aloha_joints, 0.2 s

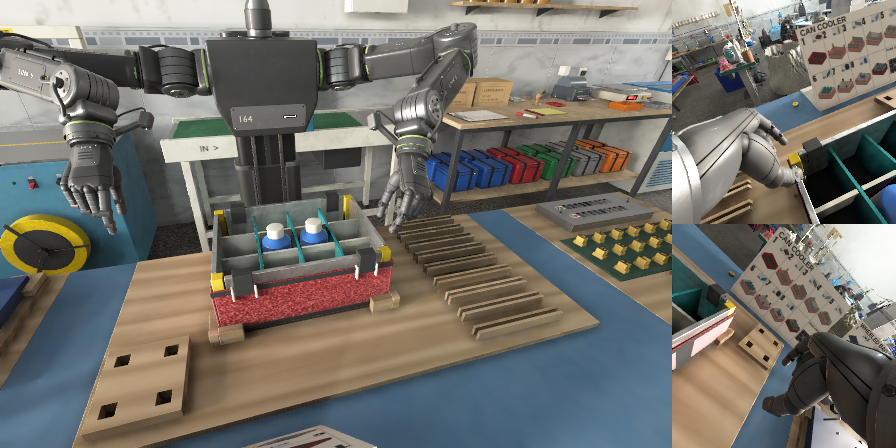R joints 118 74 -119 123 65 -61 56, 493 -296 206, 0 0 -100, 100 0 0, 32, tips 13 8 104, 13 70 105, 5 37 62, -8 34 55, -18 33 50. L joints 110 48 -121 103 76 -34 76, 585 144 189, -2 -44 -90, -100 -2 3, 23, tips 13 -15 105, 12 -64 106, 6 -37 62, -9 -34 55, -18 -33 50. Torso joints 729. Base. Camera 1034 -86 482, -82 25 -52, 28 96 1
[1.921, 0.844, -2.111, 1.794, 1.319, -0.587, 1.318, 0.28, 0.013, -0.015, 0.105, 0.012, -0.064, 0.106, 0.006, -0.037, 0.062, -0.009, -0.034, 0.055, -0.018, -0.033, 0.050, 2.064, 1.299, -2.074, 2.146, 1.138, -1.057, 0.974, 0.40, 0.013, 0.008, 0.104, 0.013, 0.070, 0.105, 0.005, 0.037, 0.062, -0.008, 0.034, 0.055, -0.018, 0.033, 0.050, 0.729, 0.000, 0.000, 0.000]

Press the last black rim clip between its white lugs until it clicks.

[2.043, 0.982, -2.174, 1.943, 1.274, -0.746, 1.224, 0.28, 0.013, -0.014, 0.105, 0.012, -0.064, 0.106, 0.006, -0.037, 0.062, -0.009, -0.034, 0.055, -0.018, -0.033, 0.049, 2.065, 1.298, -2.073, 2.146, 1.139, -1.060, 0.973, 0.40, 0.012, 0.009, 0.104, 0.013, 0.070, 0.105, 0.005, 0.037, 0.062, -0.008, 0.034, 0.055, -0.018, 0.033, 0.049, 0.728, 0.000, 0.000, 0.000]
